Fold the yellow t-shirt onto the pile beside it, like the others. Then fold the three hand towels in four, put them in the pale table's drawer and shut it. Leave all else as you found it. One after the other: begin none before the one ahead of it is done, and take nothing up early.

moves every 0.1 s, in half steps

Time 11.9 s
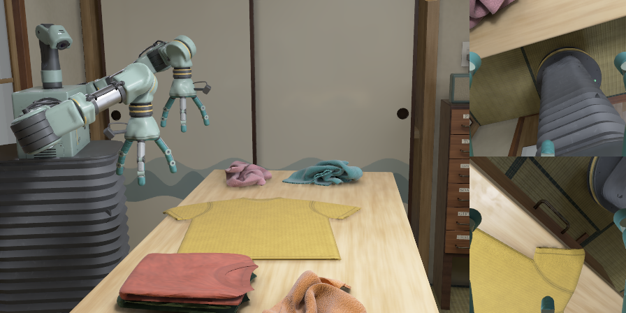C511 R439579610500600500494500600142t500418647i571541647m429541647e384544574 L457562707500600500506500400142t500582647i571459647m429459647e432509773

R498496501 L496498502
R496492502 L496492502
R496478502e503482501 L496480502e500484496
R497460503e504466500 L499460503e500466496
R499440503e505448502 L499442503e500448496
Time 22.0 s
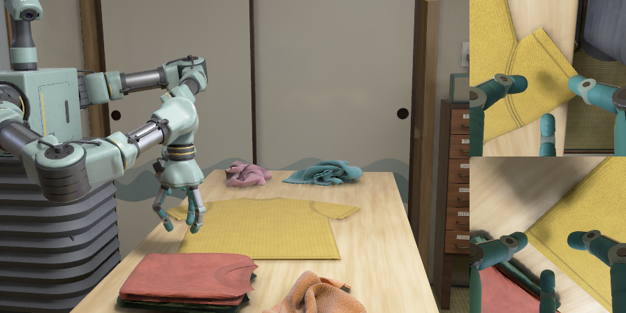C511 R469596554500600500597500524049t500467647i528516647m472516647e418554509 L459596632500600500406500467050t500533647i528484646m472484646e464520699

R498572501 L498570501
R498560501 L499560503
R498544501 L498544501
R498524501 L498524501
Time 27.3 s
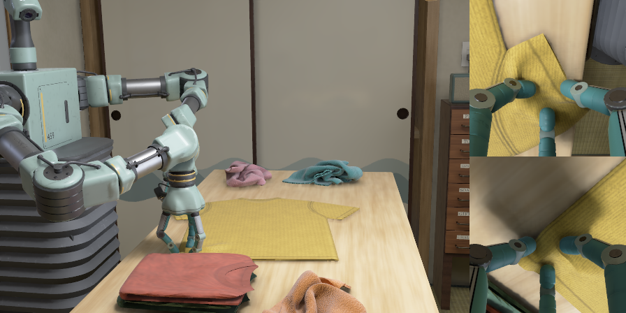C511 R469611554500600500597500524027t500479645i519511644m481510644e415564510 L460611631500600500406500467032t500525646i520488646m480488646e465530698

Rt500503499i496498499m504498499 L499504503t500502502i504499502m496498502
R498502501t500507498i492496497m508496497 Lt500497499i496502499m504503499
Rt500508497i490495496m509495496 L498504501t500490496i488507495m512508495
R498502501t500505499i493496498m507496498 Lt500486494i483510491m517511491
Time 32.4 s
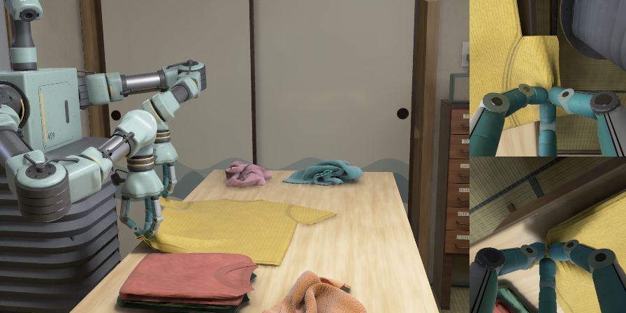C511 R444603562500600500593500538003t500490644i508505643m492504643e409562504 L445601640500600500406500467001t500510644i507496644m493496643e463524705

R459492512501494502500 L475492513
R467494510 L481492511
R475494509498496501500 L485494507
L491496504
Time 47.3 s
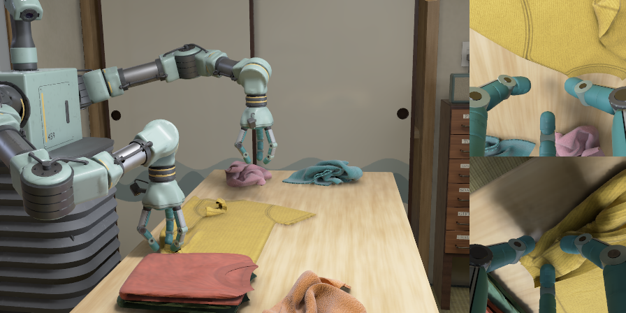C511 R458608557500600500591500540031t500477646i520512646m480511646e411561505 L514580648501600500405501467042t500529646i525486646m475485646e463511698

Rt500502500i498499500m502499500
Rt500505498i494496497m506496497
Rt500510496i488493494m512493494
R498500501t500500501i501500501m499500501
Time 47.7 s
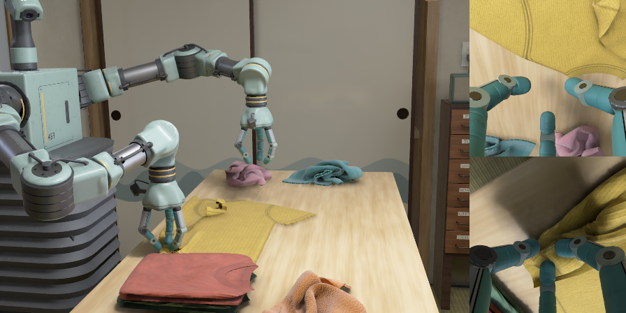C511 R458609557500600500591500540014t500484644i513508643m488507643e411561505 L514580648501600500405501467042t500529646i525486646m475485646e463511698

Rt500505498i494496497m506496497
R498500501t500512494i485491491m515492491
R498500501t500519489i477487484m523487484
Rt500515492i481490487m519490487
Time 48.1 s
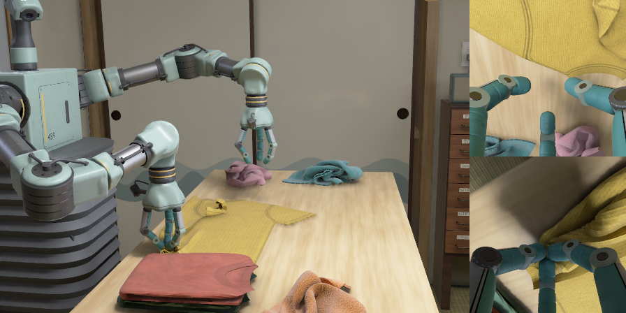C511 R458609557500600500591500540003t500490642i508504641m492504641e411562505 L514580648501600500405501467042t500529646i525486646m475485646e463511698

hold
Ri481490487
hold
Rt500515492
Rm519490486
Rm520489486
Rt500515491i480489486
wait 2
R494492501
R489488500
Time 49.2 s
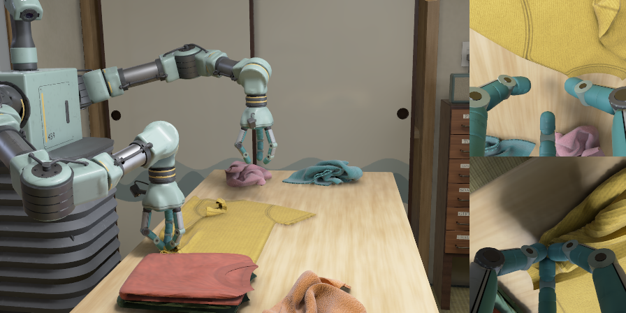C511 R458609557500600500591500540002t500490643i508504642m492504642e411562505 L514580648501600500405501467042t500529646i525486646m475485646e463511698

R485480500
R481476502m521489485
R479472503i480489485
R479474503
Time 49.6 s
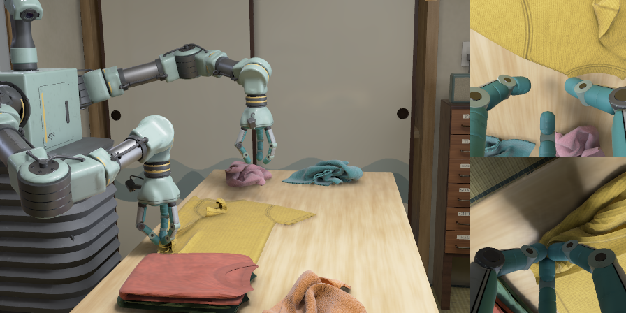C511 R455605557500600500591500540002t500490643i508504642m492504642e410560504 L514580648501600500405501467042t500529646i525486646m475485646e463511698

R481476502
R485480500
R489486500
hold
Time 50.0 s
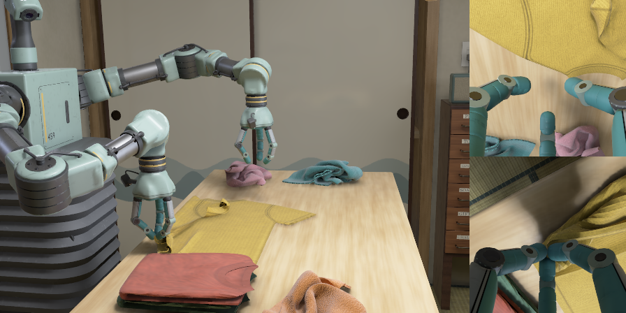C511 R453603557500600500591500541002t500490643i508504642m492504642e410558503 L514580648501600500405501467042t500529646i525486646m475485646e463511698

hold
R498496501
hold
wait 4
R493496503
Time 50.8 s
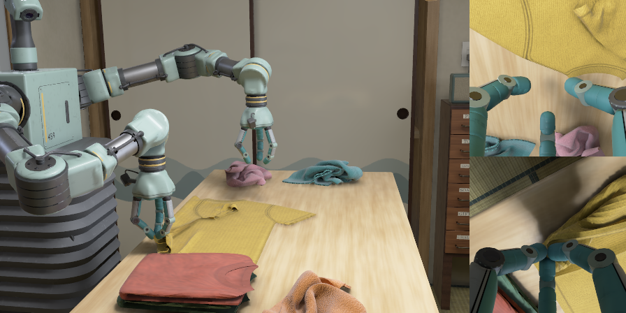C511 R453603557500600500591500540002t500490643i508504642m492504642e410558503 L514580648501600500405501467042t500529646i525486646m475485646e463511697

R485496505
R474496505500498500500
R468496506500496500500
R463494506500494500500
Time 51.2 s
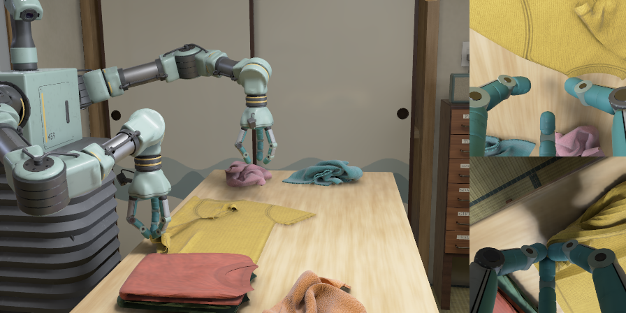C511 R450602558500600500591500541002t500490643i508504642m492504642e409558502 L514580648501600500405501467042t500529646i525486646m475485646e463511697

R462494508
R462494508500496500500
R464494508500496500500
R468496506
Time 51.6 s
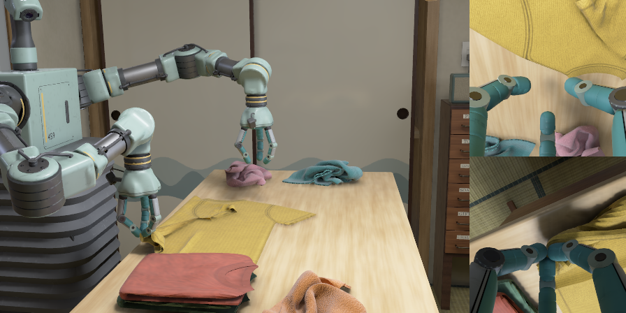C511 R444602559500600500590500544002t500490643i508504642m492504642e407559501 L514579648501600500405501467042t500529646i525486646m475485646e463511698

R474496505500496500500
R482496504
hold
hold
